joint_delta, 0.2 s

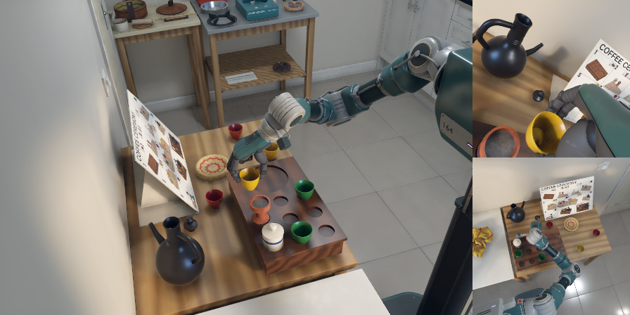R joints 26 39 -21 116 24 -94 44, 537 -228 1066, 0 0 -100, 97 -26 0, 47, tips 14 14 124, 24 76 125, 6 75 125, -10 43 55, -22 42 51. Torso joints 848. Base. Camera 775 615 1836, -19 -76 -63, -96 28 -6

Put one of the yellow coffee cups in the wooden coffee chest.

R479523509562559511451486t501512499i500494500m500495499r500500500l500500500 B500500500
